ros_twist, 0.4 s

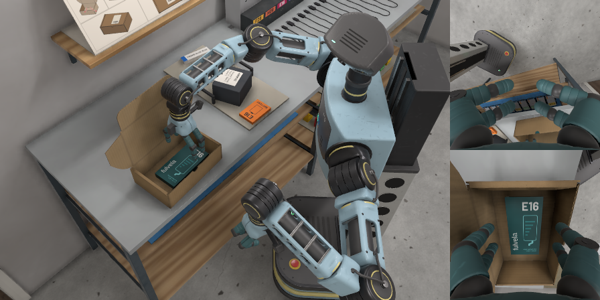R 538 31 100, 1 1 -100, -82 58 0, 95, tips 19 -56 131, 19 55 131, -19 56 131, -19 -55 131. L 297 360 150, -1 -15 -99, 87 49 -8, 28, tips 19 22 109, 19 -22 109, -19 -22 109, -19 22 109. Base. Camera 318 868 1122, 7 -62 -78, -100 -7 -3

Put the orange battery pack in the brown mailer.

right_twist: {linear: {x: -0.186, y: -0.191, z: 0.018}, angular: {x: -0.01, y: 0.01, z: -0.07}}
right_gripper: {position: 0.084}
right_thumb: {thumb_x: 0.000, thumb_y: 0.010, thumb_z: 0.000}
right_index: {index_x: 0.000, index_y: -0.010, index_z: 0.000}
right_middle: {middle_x: 0.000, middle_y: -0.010, middle_z: 0.000}
right_ring: {ring_x: 0.000, ring_y: 0.010, ring_z: 0.000}
left_twist: {linear: {x: 0.000, y: -0.001, z: 0.000}, angular: {x: 0.00, y: 0.00, z: 0.00}}
left_gripper: {position: 0.028}
left_thumb: {thumb_x: 0.000, thumb_y: 0.000, thumb_z: 0.000}
left_index: {index_x: 0.000, index_y: 0.000, index_z: 0.000}
left_middle: {middle_x: 0.000, middle_y: 0.000, middle_z: 0.000}
left_ring: {ring_x: 0.000, ring_y: 0.000, ring_z: 0.000}
cmd_vel: {linear: {x: 0.000, y: 0.000}, angular: {z: 0.000}}
